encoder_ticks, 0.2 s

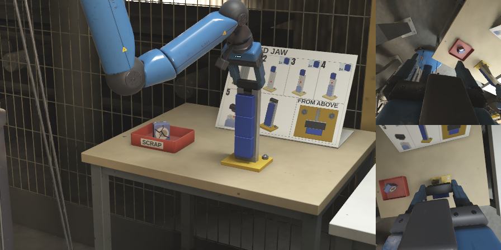R joints 52 8 111 16 -93 -28, 421 -556 1046, 47 -17 -87, -34 -94 0, 63. L joints -29 57 57 0 -114 29, 632 -87 1179, 0 0 -100, 0 -100 0, 94. Torso joints 807. Base. Camera -1260 -673 1460, 94 16 -31, 17 -99 0
2640,2143,3309,2225,986,1730,63,1720,2699,2699,2048,746,2375,94,807,0,0,2048

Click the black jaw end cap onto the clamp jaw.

2640,2139,3290,2225,1008,1724,51,1720,2702,2690,2048,751,2376,94,807,0,0,2048
